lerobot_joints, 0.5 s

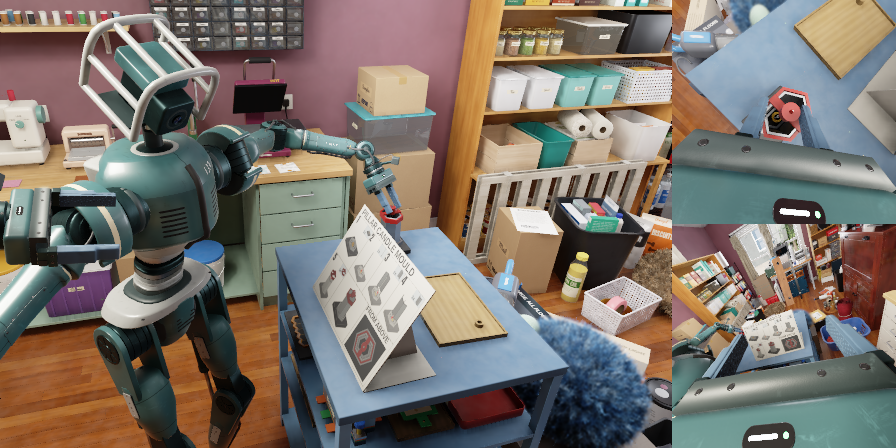R joints 23 65 48 115 -55 87 3, 312 -344 555, 60 78 -17, 76 -62 -17, 110. L joints 113 111 -118 79 -67 53 -50, 344 668 151, 62 -10 -78, -15 -99 0, 44. Torso joints 489. Base. Camera 895 -743 927, -41 77 -49, 87 49 4
{"right_j1.pos": 23.2, "right_j2.pos": 64.8, "right_j3.pos": 48.4, "right_j4.pos": 115.1, "right_j5.pos": -55.1, "right_j6.pos": 86.7, "right_j7.pos": 2.5, "right_grip.pos": 100, "left_j1.pos": 112.6, "left_j2.pos": 110.8, "left_j3.pos": -118.2, "left_j4.pos": 78.8, "left_j5.pos": -67.4, "left_j6.pos": 53.3, "left_j7.pos": -49.7, "left_grip.pos": 40, "t1.pos": 488.6, "forward.pos": 0.0, "left.pos": 0.0, "turn_left.pos": 0.0}

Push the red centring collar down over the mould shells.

{"right_j1.pos": 23.2, "right_j2.pos": 64.8, "right_j3.pos": 48.5, "right_j4.pos": 115.2, "right_j5.pos": -55.1, "right_j6.pos": 86.8, "right_j7.pos": 2.6, "right_grip.pos": 100, "left_j1.pos": 108.5, "left_j2.pos": 116.3, "left_j3.pos": -105.0, "left_j4.pos": 82.8, "left_j5.pos": -70.6, "left_j6.pos": 62.6, "left_j7.pos": -47.7, "left_grip.pos": 76, "t1.pos": 488.6, "forward.pos": 0.0, "left.pos": 0.0, "turn_left.pos": 0.0}
